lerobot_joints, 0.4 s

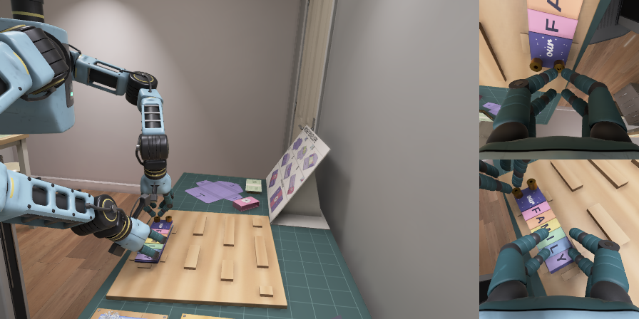R joints -60 63 -5 130 -1 -12 126, 277 -217 45, 57 45 -69, 58 -81 -5, 29, tips 19 -22 131, 19 23 131, -19 22 131, -19 -23 131. L joints 77 -13 -115 81 -103 84 -97, 324 -66 66, 9 29 -95, -96 29 0, 4, tips 19 10 131, 19 -10 130, -19 -12 131, -19 12 131. Torso joints 784. Base. Camera 152 -887 481, 45 84 -29, 89 -45 7
{"right_j1.pos": -59.9, "right_j2.pos": 63.5, "right_j3.pos": -4.9, "right_j4.pos": 130.1, "right_j5.pos": -1.1, "right_j6.pos": -12.3, "right_j7.pos": 126.3, "right_grip.pos": 26, "right_thumb_x.pos": 18.6, "right_thumb_y.pos": -22.4, "right_thumb_z.pos": 130.7, "right_index_x.pos": 18.6, "right_index_y.pos": 22.5, "right_index_z.pos": 131.2, "right_middle_x.pos": -18.6, "right_middle_y.pos": 22.2, "right_middle_z.pos": 131.2, "right_ring_x.pos": -18.6, "right_ring_y.pos": -22.8, "right_ring_z.pos": 131.3, "left_j1.pos": 76.8, "left_j2.pos": -13.3, "left_j3.pos": -115.1, "left_j4.pos": 80.9, "left_j5.pos": -102.6, "left_j6.pos": 84.4, "left_j7.pos": -97.1, "left_grip.pos": 3, "left_thumb_x.pos": 18.6, "left_thumb_y.pos": 10.5, "left_thumb_z.pos": 131.0, "left_index_x.pos": 18.6, "left_index_y.pos": -9.5, "left_index_z.pos": 130.5, "left_middle_x.pos": -18.6, "left_middle_y.pos": -11.6, "left_middle_z.pos": 131.0, "left_ring_x.pos": -18.6, "left_ring_y.pos": 11.6, "left_ring_z.pos": 131.1, "t1.pos": 783.5, "forward.pos": 0.0, "left.pos": 0.0, "turn_left.pos": 0.0}

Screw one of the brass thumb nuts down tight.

{"right_j1.pos": -58.4, "right_j2.pos": 63.3, "right_j3.pos": -6.4, "right_j4.pos": 129.0, "right_j5.pos": -1.0, "right_j6.pos": -12.0, "right_j7.pos": 126.2, "right_grip.pos": 26, "right_thumb_x.pos": 18.6, "right_thumb_y.pos": -22.4, "right_thumb_z.pos": 130.7, "right_index_x.pos": 18.6, "right_index_y.pos": 22.6, "right_index_z.pos": 131.1, "right_middle_x.pos": -18.6, "right_middle_y.pos": 26.4, "right_middle_z.pos": 132.1, "right_ring_x.pos": -18.6, "right_ring_y.pos": -26.5, "right_ring_z.pos": 132.7, "left_j1.pos": 71.5, "left_j2.pos": -9.8, "left_j3.pos": -107.8, "left_j4.pos": 74.2, "left_j5.pos": -94.1, "left_j6.pos": 86.4, "left_j7.pos": -56.5, "left_grip.pos": 6, "left_thumb_x.pos": 18.6, "left_thumb_y.pos": 11.7, "left_thumb_z.pos": 131.0, "left_index_x.pos": 18.6, "left_index_y.pos": -10.9, "left_index_z.pos": 130.6, "left_middle_x.pos": -18.6, "left_middle_y.pos": -11.2, "left_middle_z.pos": 131.2, "left_ring_x.pos": -18.6, "left_ring_y.pos": 11.8, "left_ring_z.pos": 131.2, "t1.pos": 783.0, "forward.pos": 0.0, "left.pos": 0.1, "turn_left.pos": 0.0}
